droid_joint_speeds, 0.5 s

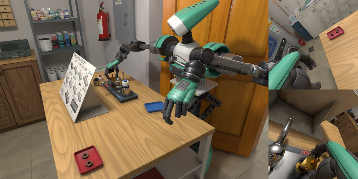R joints 82 77 -65 130 56 -85 71, 484 -280 71, 0 1 -100, 94 -33 0, 29, tips 10 25 124, 25 70 126, 6 69 125, -10 42 57, -21 41 52. L joints 120 81 -90 101 -103 76 -148, 544 428 171, 0 0 -100, -98 -21 0, 40, tips 14 -19 124, 24 -74 125, 7 -74 125, -10 -40 66, -21 -39 59. Torso joints 188. Base. Camera 903 801 519, -43 -79 -43, -87 49 -3

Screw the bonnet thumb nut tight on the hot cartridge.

[0.00, 0.01, 0.01, 0.01, 0.01, -0.01, 0.00, 0.71, -0.024, -0.041, 0.011, 0.004, 0.023, 0.004, 0.001, 0.015, 0.005, -0.001, -0.001, 0.000, 0.000, 0.000, 0.000, 0.00, 0.00, 0.00, 0.00, 0.00, 0.00, 0.00, 0.58, 0.000, 0.000, 0.000, 0.000, 0.000, 0.000, 0.000, 0.000, 0.000, 0.000, 0.000, 0.000, 0.000, 0.000, 0.000, 0.000, 0.000, 0.000, 0.000]
